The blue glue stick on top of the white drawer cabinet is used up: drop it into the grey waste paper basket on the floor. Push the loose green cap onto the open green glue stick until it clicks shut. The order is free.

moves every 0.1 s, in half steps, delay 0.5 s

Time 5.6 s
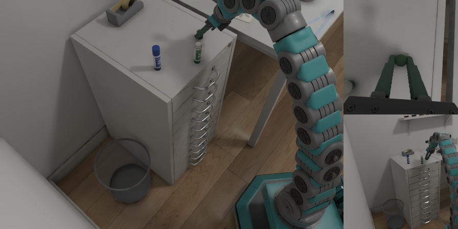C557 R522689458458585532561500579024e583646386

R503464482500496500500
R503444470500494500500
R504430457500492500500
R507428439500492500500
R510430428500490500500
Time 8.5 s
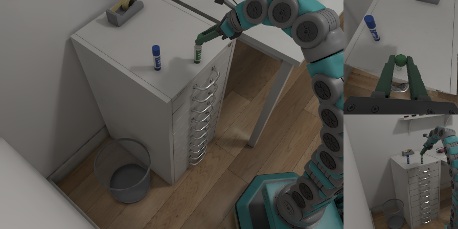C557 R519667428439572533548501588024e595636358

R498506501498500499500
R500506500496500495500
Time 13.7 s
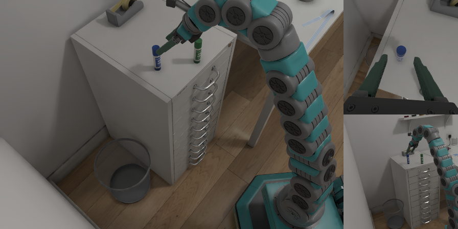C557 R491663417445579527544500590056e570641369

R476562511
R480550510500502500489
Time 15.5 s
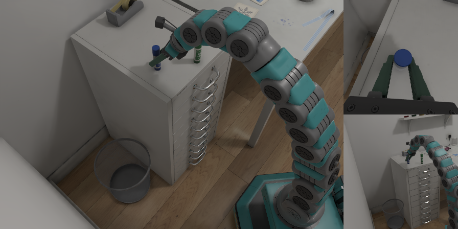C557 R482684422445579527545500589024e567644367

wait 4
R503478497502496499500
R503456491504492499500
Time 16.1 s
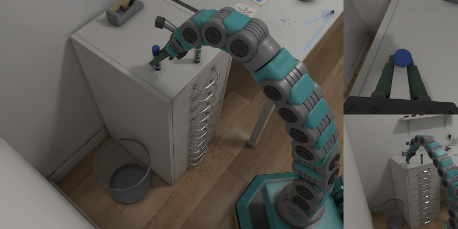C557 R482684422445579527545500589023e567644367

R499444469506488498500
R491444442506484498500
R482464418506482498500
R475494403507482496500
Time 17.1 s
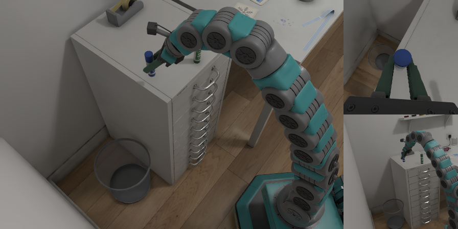C557 R477673399443579523527492596023e566641356

R463588459503492495500
R464596469502496493500e458536471
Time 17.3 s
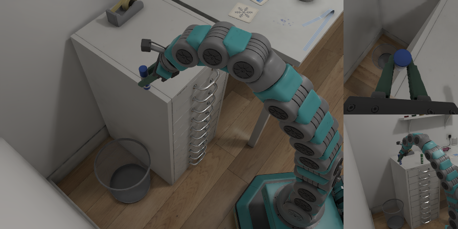C557 R472679389442579522521489597023e565642349

R466596477500498494500e456540478
R471600486500498494500
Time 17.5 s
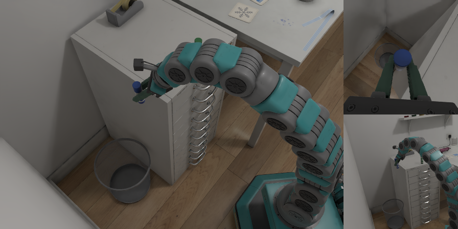C557 R468687382442579520514486598023e563644344

R468598491501498496500
R471598494500498494500
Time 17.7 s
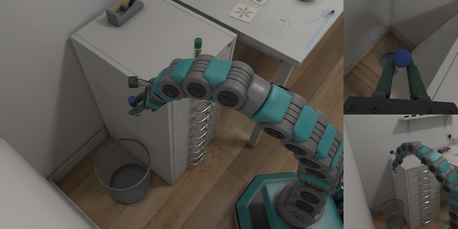C557 R464696377443580518510485598023e560647340

R471600500500498494500
R471604502500498494500
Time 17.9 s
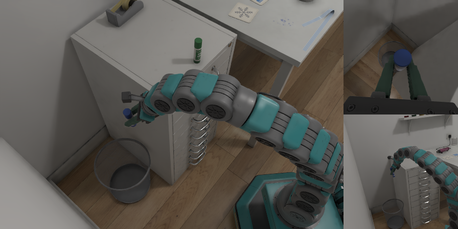C557 R461705375444581519509484598023e557649339

R472602504500498494500
R471598502501498496500
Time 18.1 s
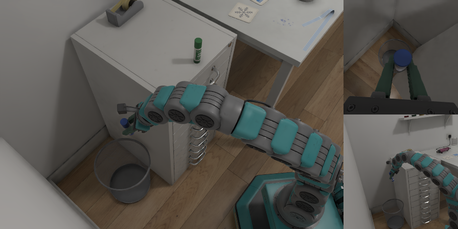C557 R457716373446582518508484598023e552653337

R471600502501498496500
R472602504500498494500
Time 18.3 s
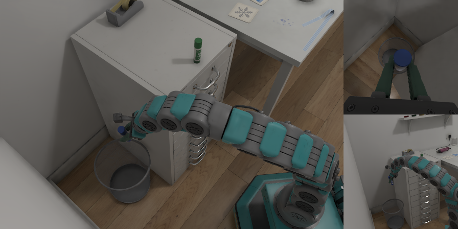C557 R453730373449584518507483598023e544660338

R476602505500498494500
R477604507501498496500
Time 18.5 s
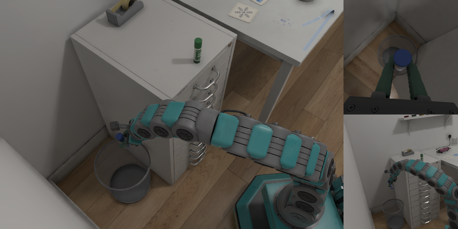C557 R449741373451586517506483598023e539666339

R479600506
R481602508
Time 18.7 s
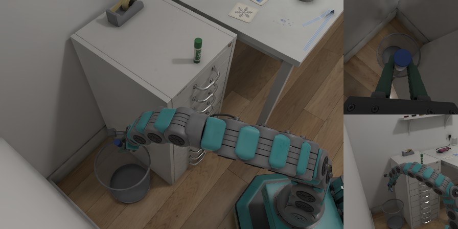C557 R446753373453587517505483598023e533672340

R486602510
R489600512
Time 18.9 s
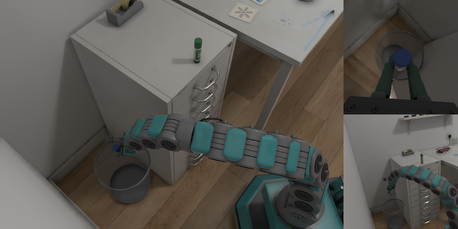C557 R443765374456588517503483598023e527679342

R493594512500500500500
R495578512
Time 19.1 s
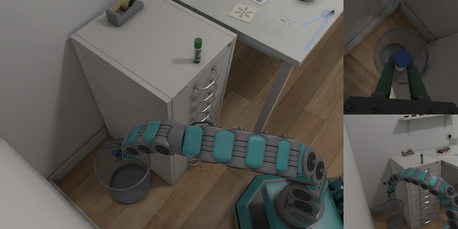C557 R441776375456588517503482598023e522686344

R498562509
R498544507
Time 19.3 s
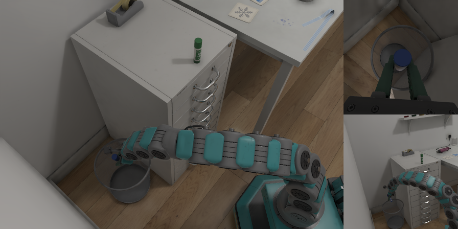C557 R439785375456588517503482598023e520689344

R499520504
R502504501
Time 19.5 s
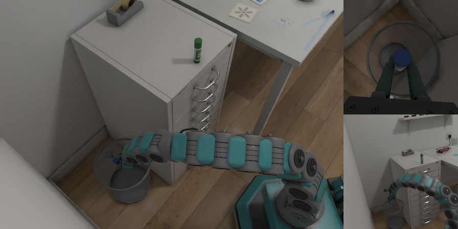C557 R438796377456588517503482598023e516697347

R502498499
hold
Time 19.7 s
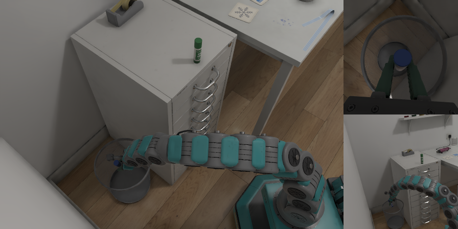C557 R438804378457589517502482598023e513703349

R500498500500500500533
hold
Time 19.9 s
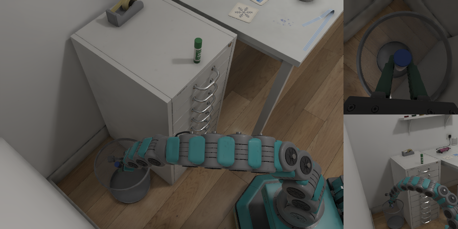C557 R437809379456588517503482598023e512706350

hold
hold
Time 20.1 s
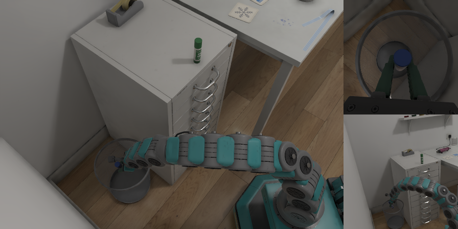C557 R437809379456588517503482598023e512707350

hold
hold
hold
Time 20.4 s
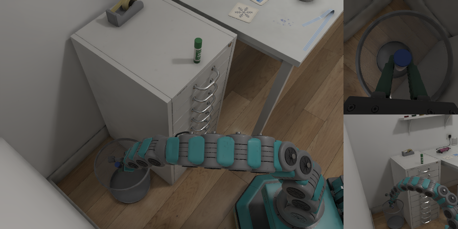C557 R437809379456588517503482598023e512707350

hold
R502494499500500500504
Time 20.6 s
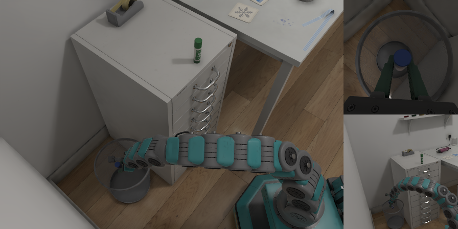C557 R437809379456588517503482598029e512707350

R504480499
R508460498500500500512
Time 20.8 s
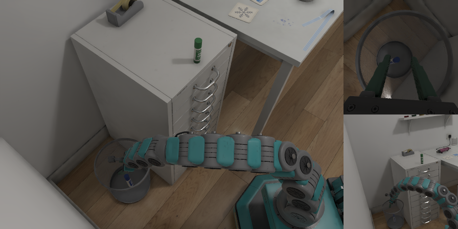C557 R437809379456588517503482598052e512707350

R511436495
R513420494500500500508
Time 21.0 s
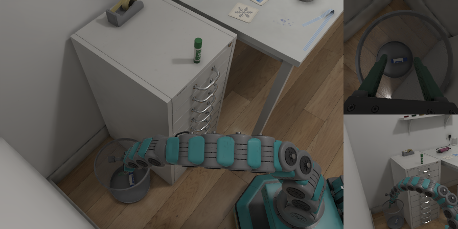C557 R437809379456588517503482598056e512707350

R513418496
R511422497500500500504
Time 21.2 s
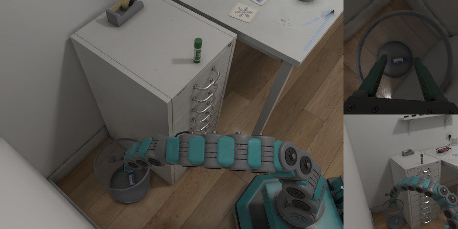C557 R438808379457588517503482598056e512707350

R511434497
R510452497
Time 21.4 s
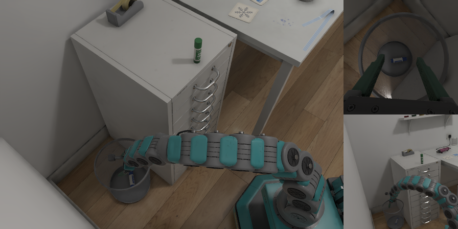C557 R439803378456588517503482598068e513704349

R504472499
hold
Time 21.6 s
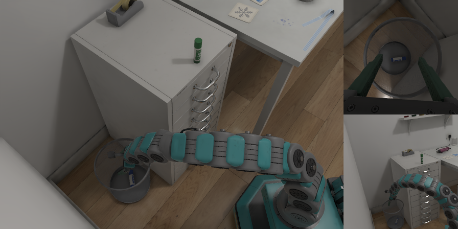C557 R440794378456588517503482598076e516698347

hold
hold
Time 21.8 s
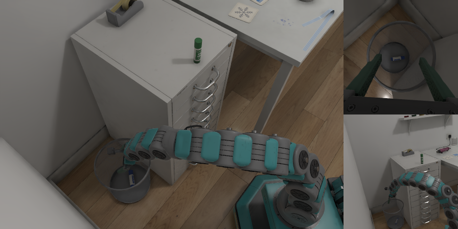C557 R442785377456588517503482598080e520690346

hold
hold
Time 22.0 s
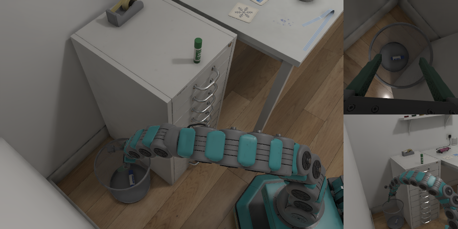C557 R442781377456588517503482598080e521688345

hold
R502498501
hold
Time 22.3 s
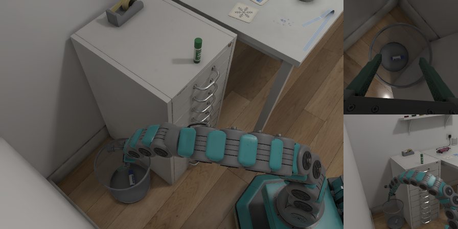C557 R442781377456588517503482598080e521688345

hold
hold
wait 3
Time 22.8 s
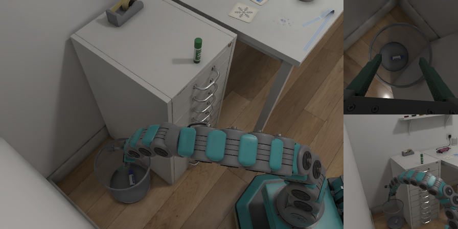C557 R442781377456588517503482598080e521688345

hold
hold
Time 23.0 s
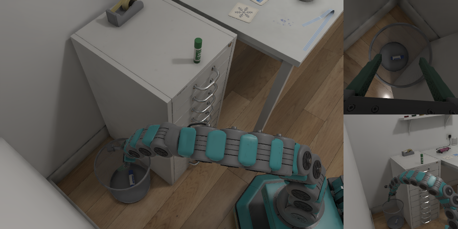C557 R442781377456588517503482598080e522688345

hold
hold
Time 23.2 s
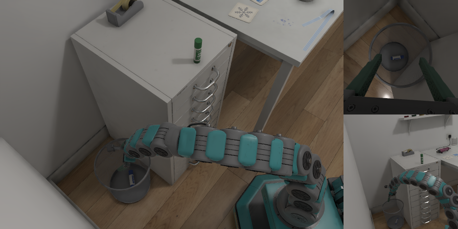C557 R442781377456588517503482598080e522688345

hold
hold
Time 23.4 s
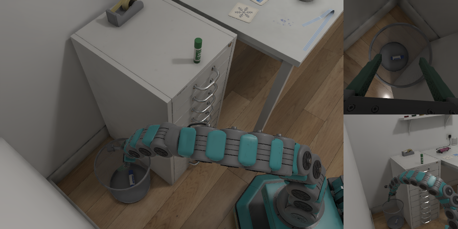C557 R442781377456588517503482598080e522688345

hold
hold
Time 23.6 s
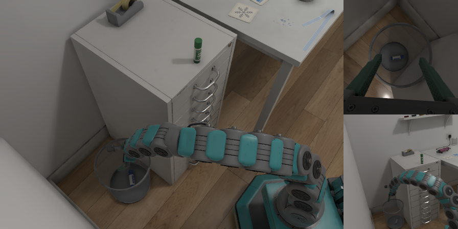C557 R442781377456588517503482598080e522688345

done
